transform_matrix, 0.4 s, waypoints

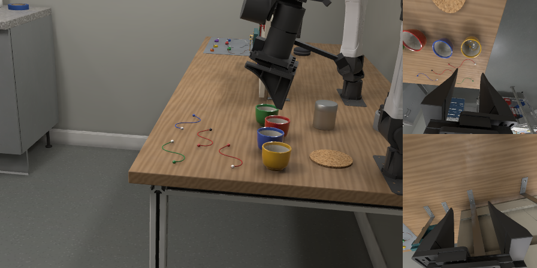R 245 -453 179, 0 4 -100, 2 100 4, 75. L 333 322 159, 22 -5 -97, 14 99 -2, 50. Camera 408 1344 465, 9 -93 -36, -99 -11 4
right matrix: -1.000 0.018 0.004 0.245 0.018 0.999 0.038 -0.453 -0.003 0.038 -0.999 0.179; gripper: 0.075
left matrix: -0.965 0.142 0.220 0.333 0.135 0.990 -0.049 0.322 -0.225 -0.018 -0.974 0.159; gripper: 0.050

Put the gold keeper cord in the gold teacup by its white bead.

done
